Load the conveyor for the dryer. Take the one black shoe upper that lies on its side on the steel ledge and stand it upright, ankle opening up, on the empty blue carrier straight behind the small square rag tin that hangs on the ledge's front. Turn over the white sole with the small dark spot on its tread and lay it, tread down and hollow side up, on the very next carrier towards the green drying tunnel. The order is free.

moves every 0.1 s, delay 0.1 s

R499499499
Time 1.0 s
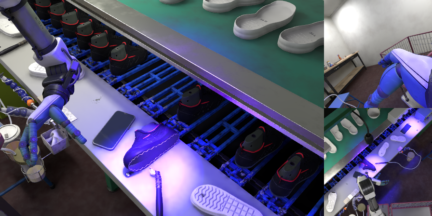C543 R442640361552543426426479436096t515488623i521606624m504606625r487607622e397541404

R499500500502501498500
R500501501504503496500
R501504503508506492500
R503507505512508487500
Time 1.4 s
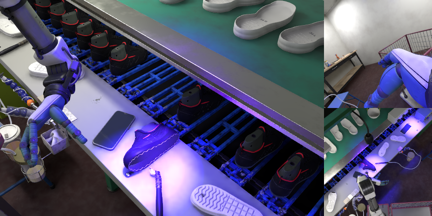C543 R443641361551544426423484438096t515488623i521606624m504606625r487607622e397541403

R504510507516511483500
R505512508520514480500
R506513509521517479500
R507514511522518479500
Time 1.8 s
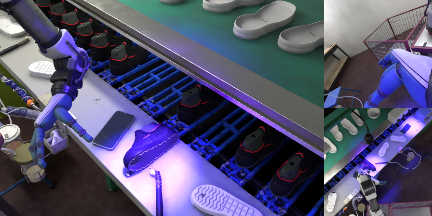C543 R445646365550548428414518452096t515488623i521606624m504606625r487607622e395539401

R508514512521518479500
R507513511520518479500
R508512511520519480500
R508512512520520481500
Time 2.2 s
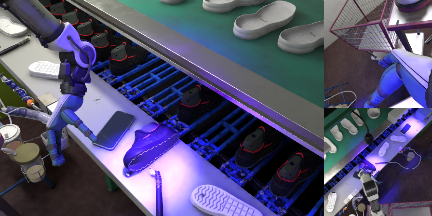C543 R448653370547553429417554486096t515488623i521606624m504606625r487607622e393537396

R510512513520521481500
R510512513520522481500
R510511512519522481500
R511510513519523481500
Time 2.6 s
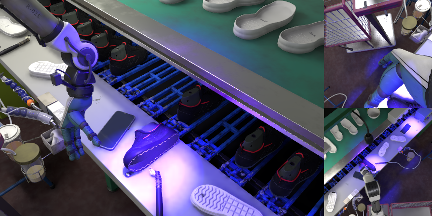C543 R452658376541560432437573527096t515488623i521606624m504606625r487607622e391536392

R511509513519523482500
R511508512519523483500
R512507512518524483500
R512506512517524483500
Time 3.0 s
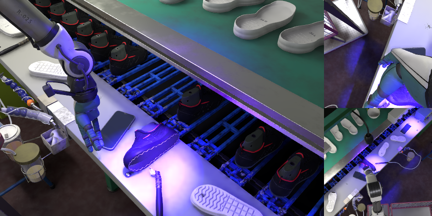C543 R457663381535568435472573562096t515488623i521606624m504606625r487607622e390534389

R512504512518525483500
R512502511518525483500
R513501511518525484500
R513500511517525484500
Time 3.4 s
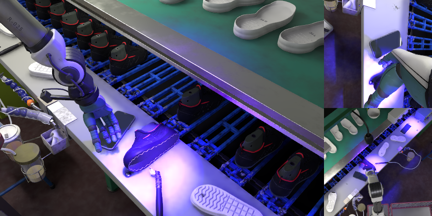C543 R463665387529575441515557581096t515488623i521606624m504606625r487607622e389534387

R513498510517526484500
R512497510517526485500
R512496508517526485500
R512496507516526485500
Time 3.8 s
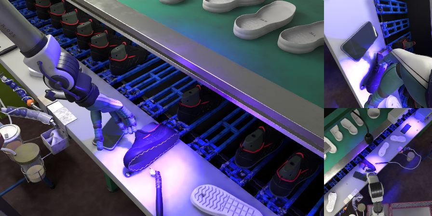C543 R468665392526582450555530578096t515488623i521606624m504606625r487607622e389534386

R512496506516526485500
R512497505516527486500
R512497503516527486500
R511498502515527486500
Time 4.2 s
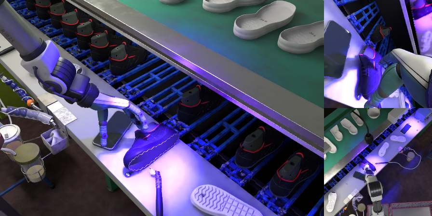C543 R474664395526588459585500553096t515488623i521606624m504606625r487607622e391535388

R510499500515528485500
R510499499515529485500
R509499498514528486500
R508498498513528486500e515511513
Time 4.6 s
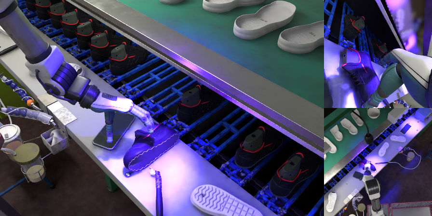C543 R479665395530590467595473513096t515488623i521606624m504606625r487607622e396538392

R506498497513529486500e515512513
R504497496513529485500e515513514
R503497496512526486500
R503498496510524487500
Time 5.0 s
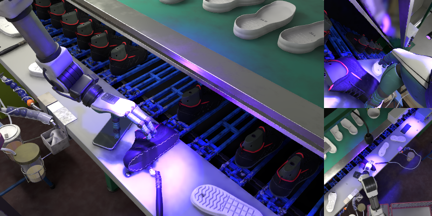C543 R482664394536589471584456468096t515488623i521606624m504606625r487607622e401543398

R502498498507518490500
R501498498505513493500
R499498498503507496500
hold
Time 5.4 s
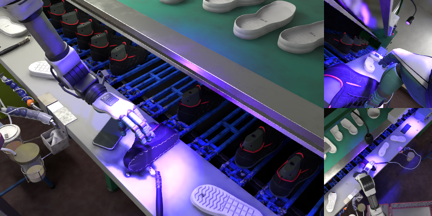C543 R483664393540587471568451446096t515488623i521606624m504606625r487607622e405546402

R499499499
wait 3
R499498499
R499497498
hold
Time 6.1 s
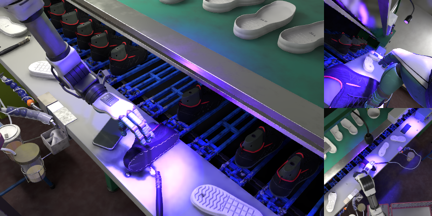C543 R483664393540587471567450445096t515488623i521606624m504606625r487607622e405547402

R499497499
hold
R499498499
R499500499t500505501i500495501m500495500r500495500
R499506499
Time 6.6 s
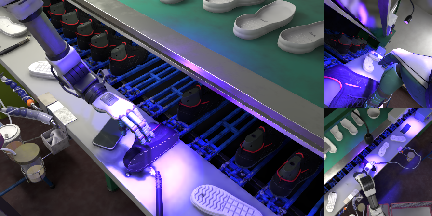C543 R483663393540587471567450445096t515488623i521606624m504606625r487607622e405546402

R500514499i500493501m500495500r500495500
R503521497t500506500i500494500m500495500r500495500
R506524496t500506500i500495500m500495500r500495500e522519502
R506521495t500506500i500496500m500495500r500495500
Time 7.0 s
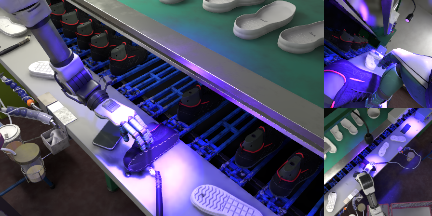C543 R484670393540587471567450445087t515496624i521596626m504599625r488599622e409550404

R505517495t500506500i500495500m500495500r500495500
R503510497t500506500i500495500m500495500r500495500
R501505498t500506500i500496500m500495500r500495500
Rt500500501i500495500m500495500r500495500
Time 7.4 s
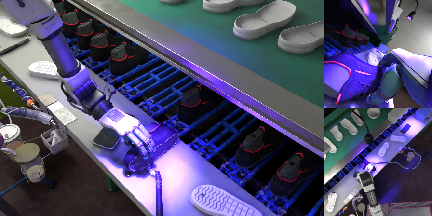C543 R486677391540587471567450445074t515502624i521590625m504593625r488593622e416556404

Rt500498500i500495500m500495500r500495500
Rt500498500i500495500m500495500r500495500
Rt500499500i500495500m500495500r500495500
Ri500495500m500495500r500495500
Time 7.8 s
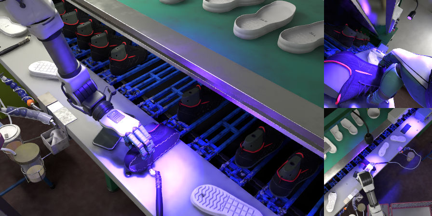C543 R486677391540587471567450445070t515501624i521585625m504587625r488587622e416557404

Ri501500500m500495500r500495500
Ri500501500m500495500r500495500
Rt501500500m500495500r500495500
Rm500495500r500495500
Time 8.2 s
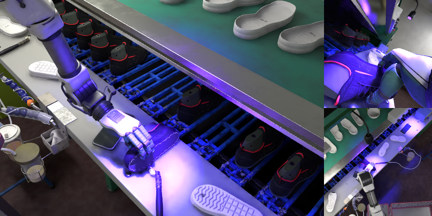C543 R486677391540587471567450445067t515500625i521584625m504581625r488581622e416557404

Rt500510501i500495500m500498500r500497500
Rt501529499i500485499m500494499
Rt502546493i500476496m500490497r500494499
Rt503547491i499476495m500487496r500493499
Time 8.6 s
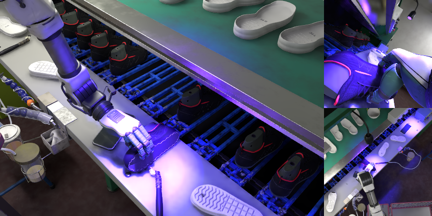C543 R486677391540587471567450445062t515503625i521581625m504580625r488578622e416557404

Rt503547490i499474495m500485496r500492499
R499498499
hold
Rr501493499
hold
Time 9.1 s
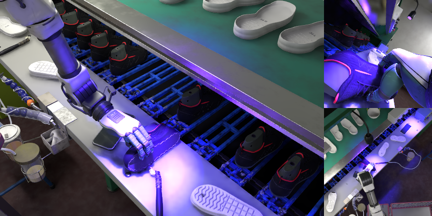C543 R486678391540587471567450445060t516504625i520580625m504579625r487577622e416557404

R499496499502501502500
R498493499505503504500
R497491499509505507500
R497490500513507510500
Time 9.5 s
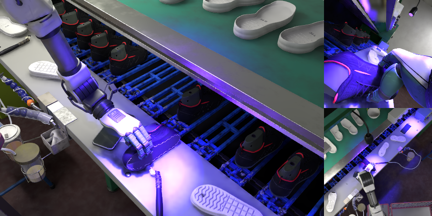C543 R485677391536590474568456441060t516504625i520580625m504578625r488576621e415555403

R497489501517508512500t501547490
R495489501519509513500
R495489502520510513500
R494491502521510513500e491488471
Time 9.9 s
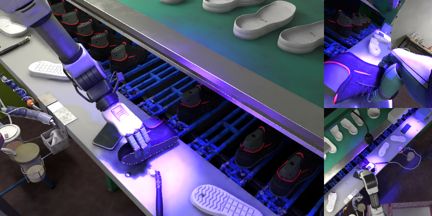C543 R483674393517598493565483426060t515504625i520580625m503578625r488576621e409548396

R495493502522509512500
R494495501522509512500
R494497501522509511500
R494500500523510511500
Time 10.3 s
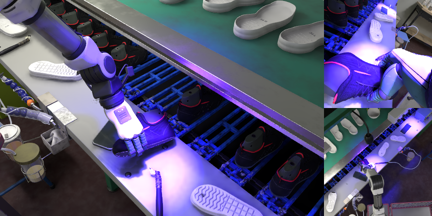C543 R481673395501598521554517418060t515504625i520580625m503578625r488576621e406544384

R494502498523509510500
R495504497524509510500
R495506495524509509500t500547490
R497508494524509508500e509524436
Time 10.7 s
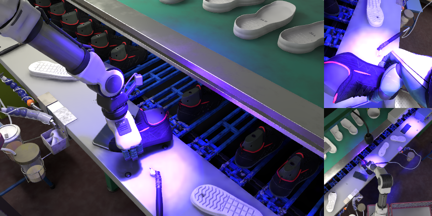C543 R479674396493585551539550422060t515504625i520580625m503578625r488576621e408546366

R497509493522508507500e508530432
R498508493518506505500e505532438
R498506495514505503500e503527453
R498503497509503502500e502520469
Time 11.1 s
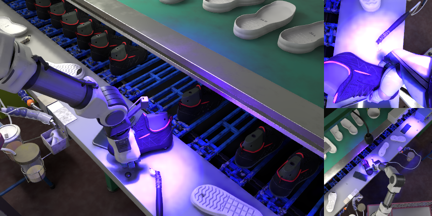C543 R478677395493567574526573436060t515504625i520580625m503578625r488576621e410557342

R498501498505501501500
hold
R499498499
Rt499547489r500493499
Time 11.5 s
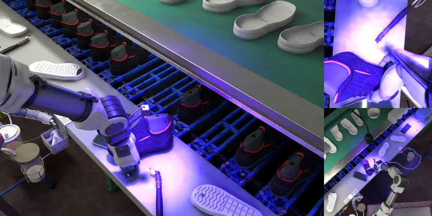C543 R478678395493563578524577440060t515504625i520580625m503578625r488576622e410562333

Rt498534495i500482497m501490498r500495499
R499497496t499510500i500495500m500497500r500499500
R500495494t500499500i500501500m500501500r500501500e498503492
R500493491t500497500i500503500m500503500r500504500e496505488
R501492490t500495500i500506500m500506500r500507500e496505488
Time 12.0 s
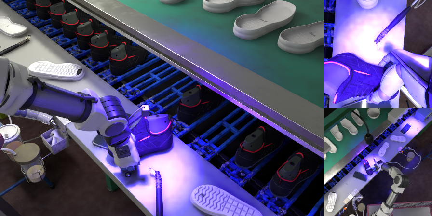C543 R478677394493563578524577440064t515502625i520583625m503580625r487577622e410562332

R501492490499500500500t500485498i500518500m500522500r501523500e496501493
R501493490497500499500t500489499m501523500r501522500
R501496492493500498500t500496500i501512499m501514499r500516499
R500499495488500496500
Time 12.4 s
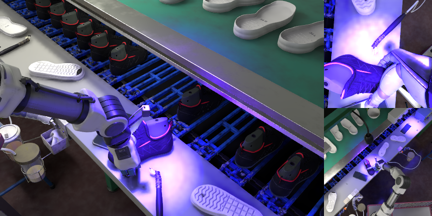C543 R479675390493565576524575438096t515489623i520601625m504602626r488600622e408562330

R499502499481500494500i501500500m500498500
R498504502476500492500
R498506505472500491500i500499500
R497507508470501490500
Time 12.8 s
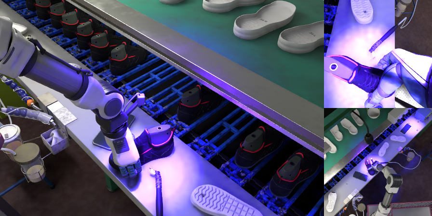C543 R479678389500583555530553420094t515492624i521602625m504601625r487602621e409552348

R497506509471502487500
R498503509474503483500
R499499508480504480500
R500494508487505479500
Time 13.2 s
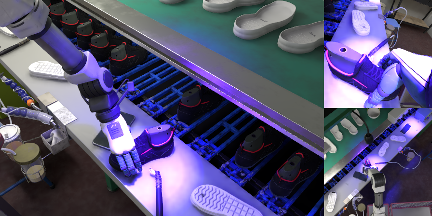C543 R479681391518596520533513407094t515492624i521601625m504601625r487602621e411548380

R501490506496504479500
R501487504502503481500
R501488501504502485500
R500491499503502490500
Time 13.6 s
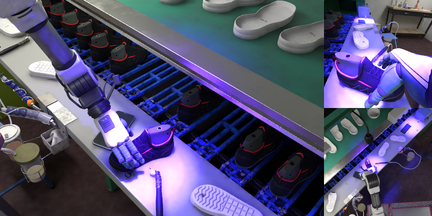C543 R481677393545588514530500405094t515492624i521601625m504601625r487602621e409548392

R499495499502501495500
hold
hold
Ri500499500m500499500r500498500
R500498498501499497500t500504500i500494500m500495500r500494500
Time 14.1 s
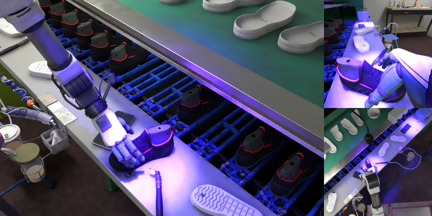C543 R481675394551585515529500404094t515492624i521601625m504601625r487602621e409547392

R501497498502499493500r500494500
R502498497504498487500t500504500i500495500m500495500r500494500
R504500498506497483500t500504500i500495500m500495500r500494500
R505501498507496480500t500504500i500494500m500495500r500494500e521517489
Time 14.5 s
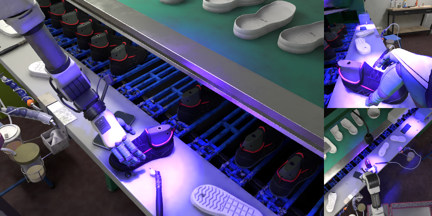C543 R482675393558579518530499405084t515496625i521595625m504596625r487596621e410548392

R506501499508497480500t500504500i500494500m500495500r500494500
R506500500508498480500t500504500i500494500m500495500r500494501
R505500502507499481500t500504500i500494500m500495500r500494501
R505500501507500482500t500504500i500494500m500495500r500495500
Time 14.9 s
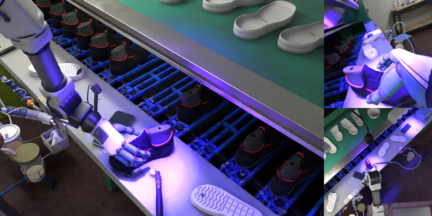C543 R486675394576558528534500406072t515501625i521588625m504590625r487588621e419555388

R505500501506500484500t500504500i500495500m500495500r500495500
R504499500505500488500t500504500i500495500m500495500r500495500
R502498501503500492500t500504500i500495500m500495500r500495500
R500498500t500504500i500495500m500495500r500495500
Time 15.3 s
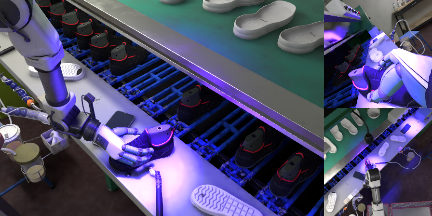C543 R488674395587538532535500406061t515506625i521581625m504584625r488582622e426565388

R499499499501500498500t500504500i500495500m500495500r500495500
Rt500504500i500495500m500495500r500500499
Rt500504500i500495500m500495500r500501500
Rt500505500i500495500m500495500
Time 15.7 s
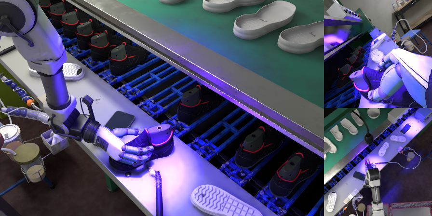C543 R489674395588534533535500406050t515511625i521574625m504578625r488578622e428566388

Rt500505500i500495500m500495500
Rt499500500i500495500m500495500
Rt500508499i500496499m500498499r500499500
Rt502526495i499488497m500494498r500497499
Rt504542487i499480493m500490496r500494499
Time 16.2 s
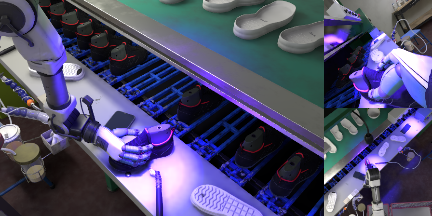C543 R489674395588534533535500406041t515515624i521569625m504573625r488578622e428566388

Rt504545484i499477492m500488496r500494499
Rt504546483i499474491m500485495r500494499
hold
hold
R499495499r501494499
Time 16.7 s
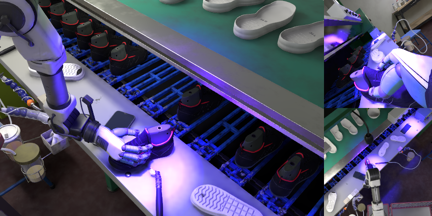C543 R489674395588534533535500406039t516517624i520569625m503572625r487576621e428566388

R498491500
R498487506500499500500
R497485515500497500500e491489502
R495483527500496500500e490489508
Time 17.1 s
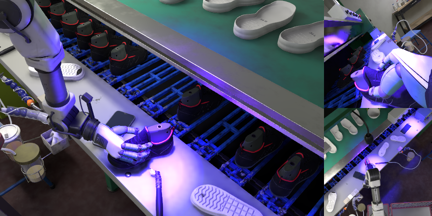C543 R488672396588534533535500406038t516517624i519569625m503572625r487576621e426564389

R494483537500495500500e490490514
R493487549500493500500
R494490555500492500500t502545483i501473490r500495500
R495494558500492500500
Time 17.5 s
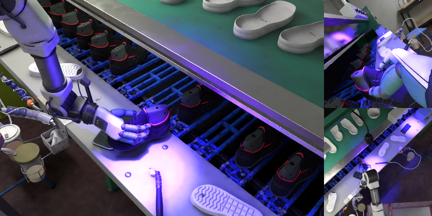C543 R487666411585534539542500409038t516517624i519569625m503572625r487576621e422560394

R497495557501492500500e498505523
R499498557501492500500e500508522
R501499558500492500500e501510523
R502500557500493500500e501512525
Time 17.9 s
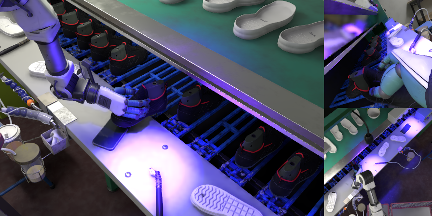C543 R486665435580534549552500414039t515517624i521568625m503572625r487576622e420561404

R502501558500493500500e502513525
R502502556500493500500e502515525
R502503556500493500500e502517525
R502505556501494500500e502519525
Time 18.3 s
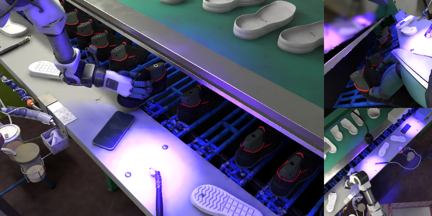C543 R487667460575534556560500420039t515517624i521568625m503572625r487576622e421566415

R502506554501494500500e503521525
R503507549500495500500e503521523
R505508538500496500500
R505509528
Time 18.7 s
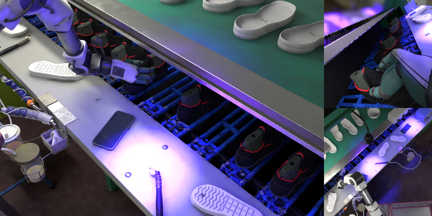C543 R489670483571534562566500425039t515517624i521568625m503572625r487576622e422574425

R505508517
R504506508500499500500
R502504503
R501501500
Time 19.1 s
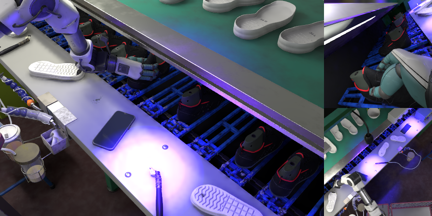C543 R491675492569534564568500426039t515517624i521568625m503572625r487576622e423580429

R500500499i500474490r501493499
R499499498
hold
hold
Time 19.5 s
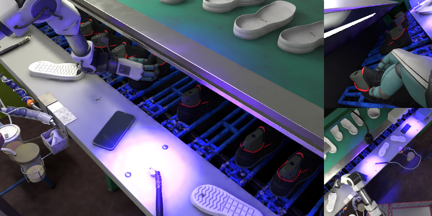C543 R491676492569534564568500427039t516517625i523568625m504572625r488576622e423581430

hold
R499497499t500524494i498487496m501492498r500497499
R499496499t499500500i499500500m500499500r500499500
Rt500498500i500502500m500502500r500502500
Rt500497500i501504500m499504500r500505500
Rt501493499i501512500m500511500r500510500
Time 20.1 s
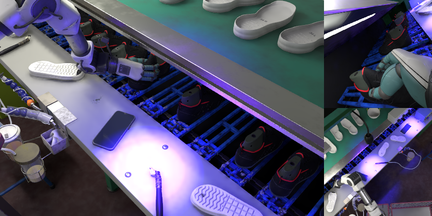C543 R491676492569534564568500427043t515513625i522569625m504573625r488577622e423581430

Rt501482499i500523500m500521500r500520500
Rt500484500i499523500m500519500r500518500
Rt500490500r500509499
Rt499498500
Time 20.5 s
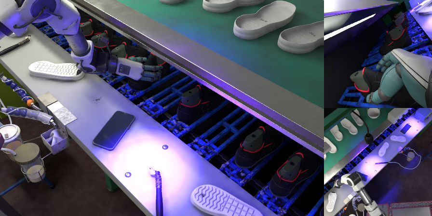C543 R491676492569534564568500427077t516499624i522591626m504592626r488596622e423581430

Rt500501500i499501500
R496496496
R491493492
R485489485
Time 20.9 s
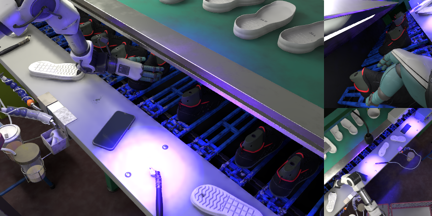C543 R490675491569534564568500427084t515497624i521596626m504596625r488597621e423580429

R480487479499500500500
R480484472496499500500
R484482465491498500500e491474482
R494482460485497499500e490472479
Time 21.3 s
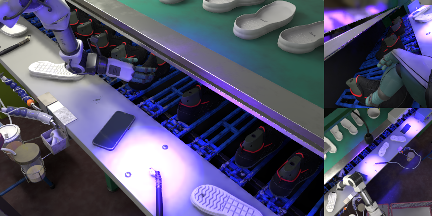C543 R483670482568537563569497427084t515497624i521596626m504596625r488597621e420573426

R503484457479495499500e489473480
R511486456475494499500e488475480
R517488453472493500500
R519490456471493500500
